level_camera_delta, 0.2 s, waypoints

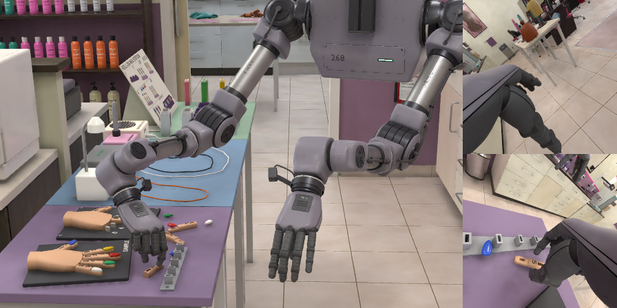R -201 706 1455, 0 99 -10, 68 -8 -73, 14, tips 15 26 125, 22 67 126, 5 43 74, -11 40 66, -27 38 60. L 89 600 1207, -9 99 -11, 32 14 94, 96, tips 15 12 123, 26 -105 124, 5 -106 125, -16 -106 122, -40 -102 103. Base. Camera 739, -1 30 95, 100 2 0

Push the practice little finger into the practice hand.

R502517498500500500501t500500500i500500500m500500499r500500500l500500500 L500500500501500500500i500500500m500500500 B500500500
